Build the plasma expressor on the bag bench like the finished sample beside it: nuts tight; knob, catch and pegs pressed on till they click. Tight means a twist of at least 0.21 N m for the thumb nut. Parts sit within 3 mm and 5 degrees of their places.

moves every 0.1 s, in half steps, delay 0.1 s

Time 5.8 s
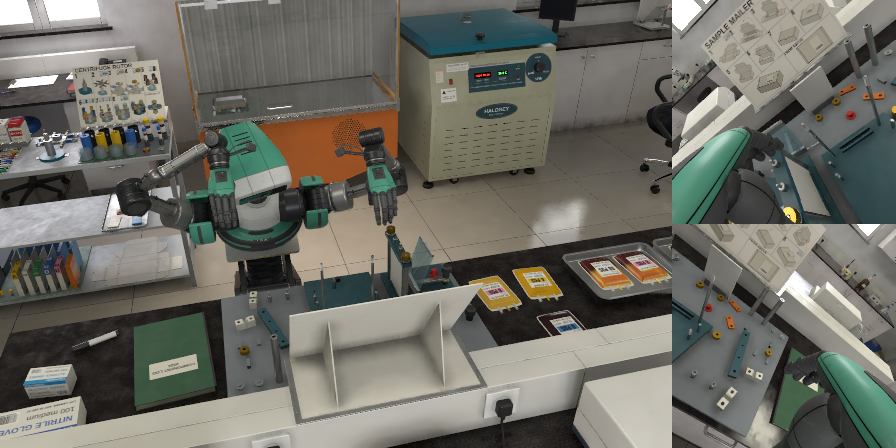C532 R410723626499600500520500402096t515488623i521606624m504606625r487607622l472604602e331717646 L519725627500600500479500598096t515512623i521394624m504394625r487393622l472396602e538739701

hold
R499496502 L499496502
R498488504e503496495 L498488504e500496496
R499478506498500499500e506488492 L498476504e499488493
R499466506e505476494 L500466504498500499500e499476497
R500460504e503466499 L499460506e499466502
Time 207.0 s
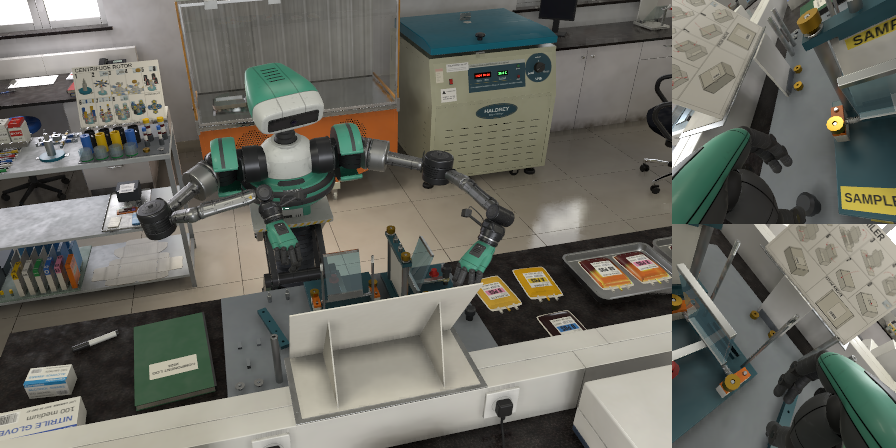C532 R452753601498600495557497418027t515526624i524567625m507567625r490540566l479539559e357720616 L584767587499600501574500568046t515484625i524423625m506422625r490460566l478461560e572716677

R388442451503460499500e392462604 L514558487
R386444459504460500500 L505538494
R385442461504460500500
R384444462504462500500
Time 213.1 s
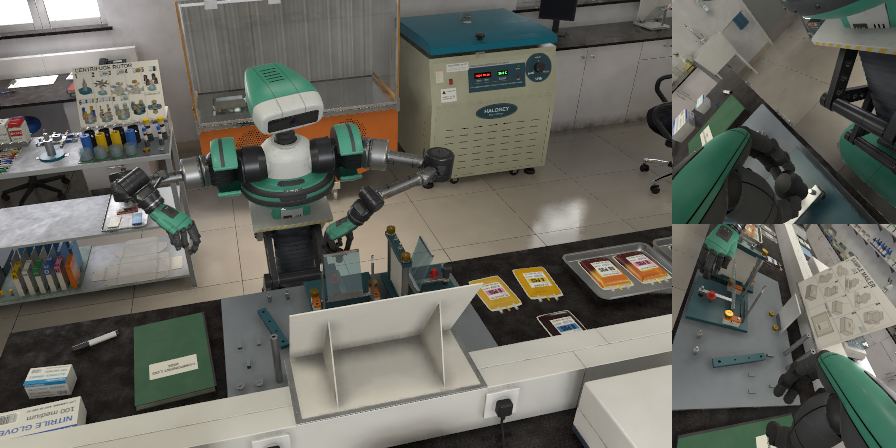C532 R387721578500600500595500469027t515526624i524567625m507567625r490540566l479539559e328708649 L490763630501600501600499496023t515472624i524434626m505434625r490457556l478459551e573716682

L498522499
hold
L500500500
hold
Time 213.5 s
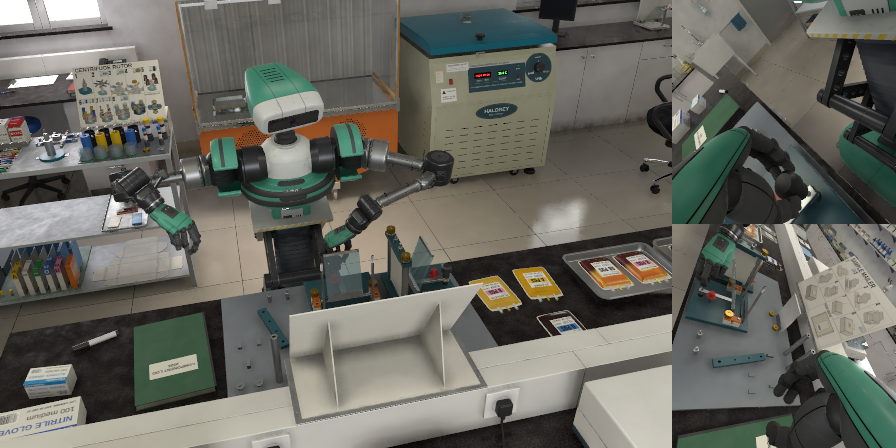C532 R387721578500600500595500469027t515526624i524567625m507567625r490540566l479539559e328708649 L489769629500600501600500496023t515472624i524434626m505434625r490457556l478459551e573718681

hold
L502502501504500502500
L503504499505500503500
L501508498505500503500
L501508498t502473490i497517494m501512495
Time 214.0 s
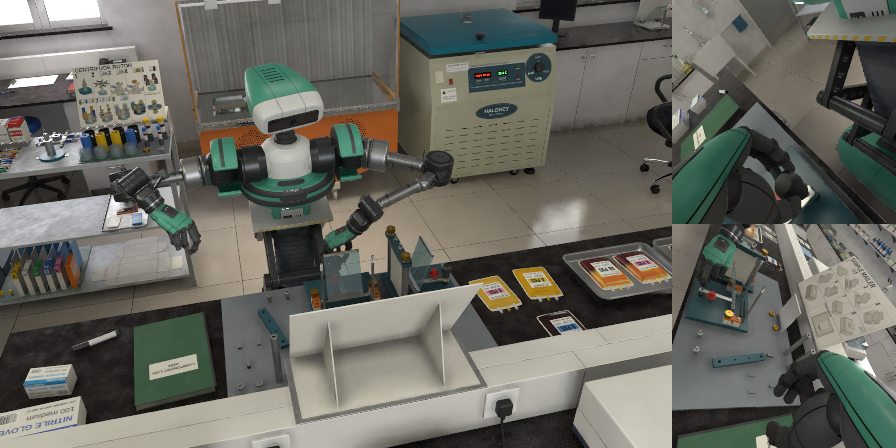C532 R387721578500600500595500469027t515526624i524567625m507567625r490540566l479539559e328708649 L489769629499600503600501496023t515472624i524434626m505434625r490457556l478459551e573719681

L500508500
L500506500
L500504500
hold
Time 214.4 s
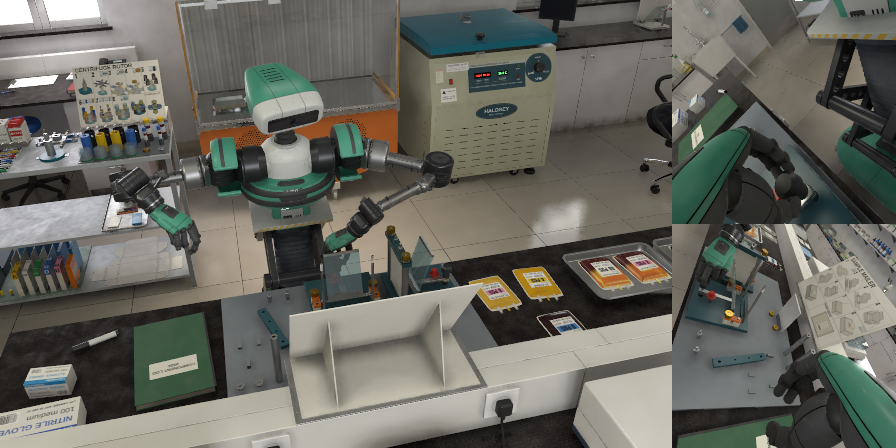C532 R387721578500600500595500469027t515526624i524567625m507567625r490540566l479539559e328708649 L489771629499600504600502496023t515472624i523434626m506434625r490457556l478459551e573719681

hold
hold
L500506500
L499514502
L501520503
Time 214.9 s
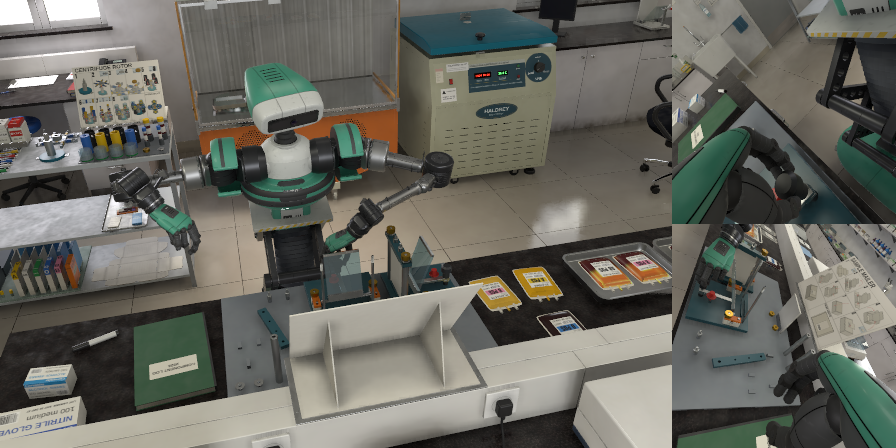C532 R387721578500600500595500469027t515526624i524567625m507567625r490540566l479539559e328708649 L489772629499600504600502496023t515472624i523434626m506434625r490457556l478459551e573720681

L502520501
L502518501e499498497
L500518500
L500524500501500498500
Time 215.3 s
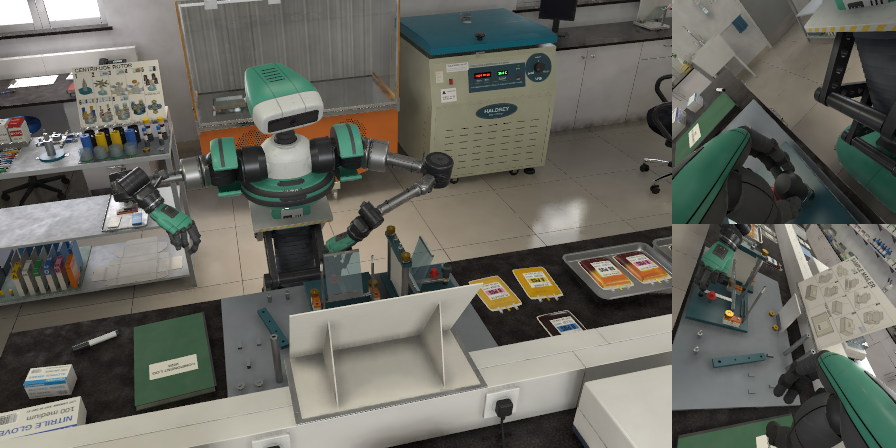C532 R387721579500600500595500469027t515526624i524567625m507567625r490540566l479539559e328708649 L489774629498600503600502496023t515473624i523434625m506435624r490457556l478459551e573720681

L502528501t503471490i498515496
hold
hold
L502518501
L502508501
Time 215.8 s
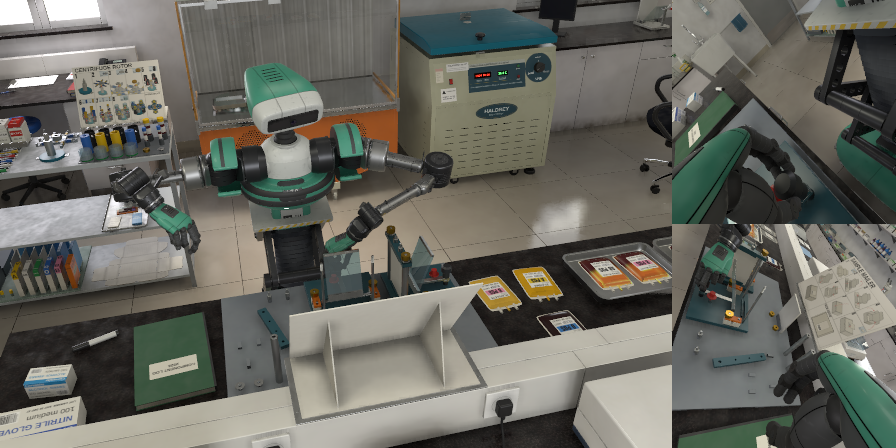C532 R387721579500600500595500469027t515526624i524567625m507567625r490540566l479539559e328708649 L489775629499600503600501496023t515473624i524435625m506435624r490457556l478459551e573720681

L502500501
L502494501
L502490501
L502486501
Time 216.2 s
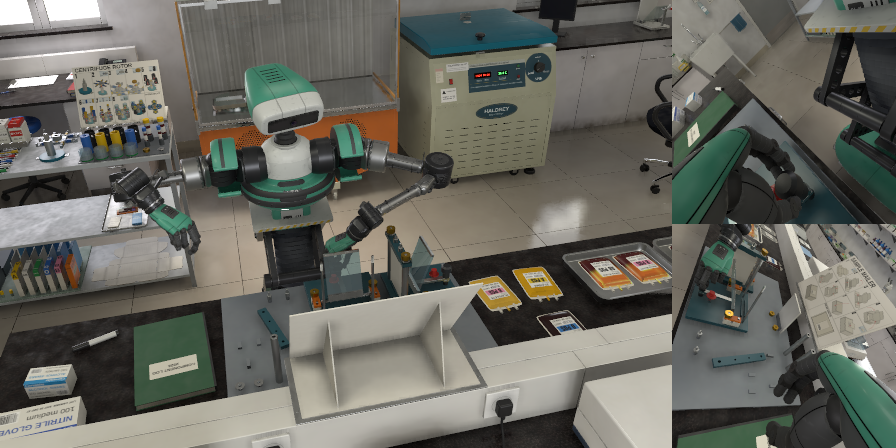C532 R387721578500600500595500469027t515526624i524567625m507567625r490540566l479539559e328708648 L489774629499600504600501496023t515472624i524434626m507434625r490457556l478459551e573720680

L501488503
hold
Lt503472490i498517494m499514494
hold
L499492502
L499494502
L499500502
L499502502t501485496i499508498m500507498
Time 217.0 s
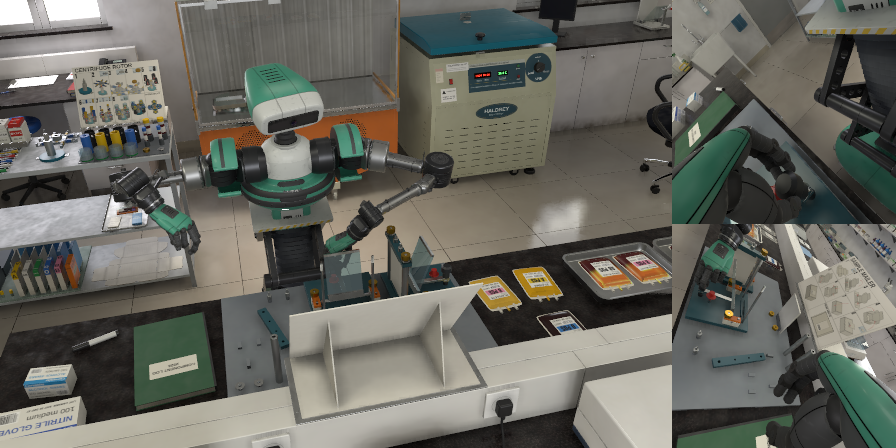C532 R387721578500600500595500469027t515526624i524567625m507567625r490540566l479539559e328708649 L489773629499600504600501496023t515472624i524434626m506434625r490457556l478459551e573719681

Lt500499500i500499500m500500501
Lt500501500m500499500
Lt500501500i500498500m500498500
Lt500501500i500498500m500498500
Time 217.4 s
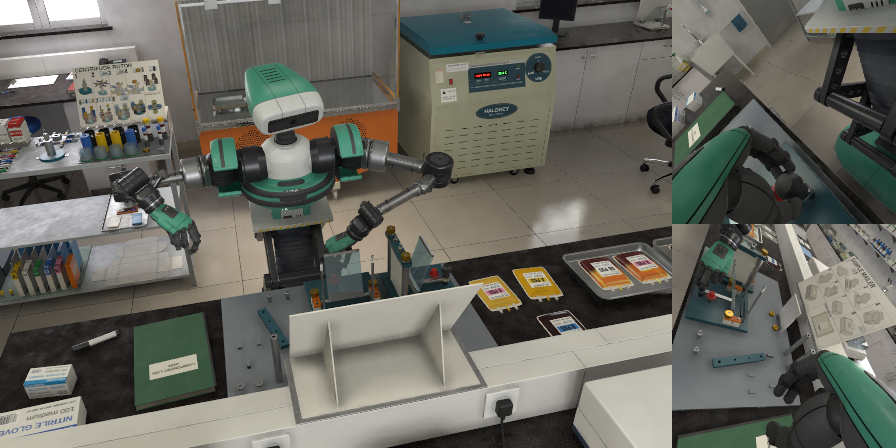C532 R387721578500600500595500469027t515526624i524567625m507567625r490540566l479539559e328708649 L489774629499600504600501496026t515474625i525433626m506433626r490457556l478459551e573720681

Lt500502500i500498500m500497500
Lt500507500i499494500m500493500r500501502l500500502
Lt500506500m500495500r500502506l500501503
Lt500504500l501502506
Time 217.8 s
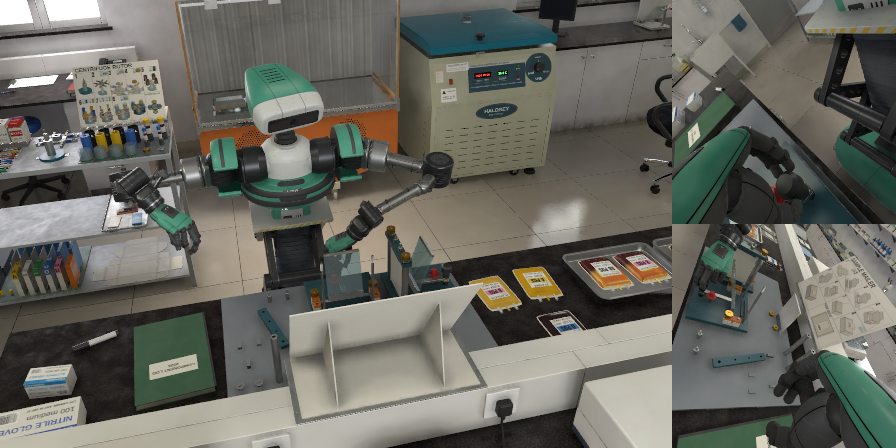C532 R387721578500600500595500469027t515526624i524567625m507567625r490540566l479539559e328708649 L489773629499600504600501496033t515477625i525430626m506429626r490458556l478459551e573720681

Lr500501503l500501504
Lt500499500r500500502
Lr500500502l500500502
hold
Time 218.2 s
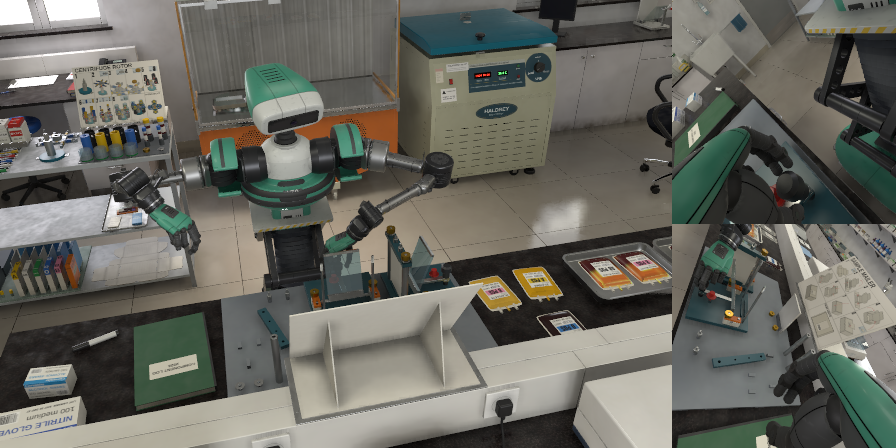C532 R387721578500600500595500469027t515526624i524567625m507567625r490540566l479539559e328708649 L489774629499600504600501496039t515480625i524426626m506426626r490459563l478460557e573720681

Lr500500502
Lr500500502l500500502
Lr500500502
hold
L500496500l501500500
L500478500
L502456501500498500500t500496500i500505500m501503500
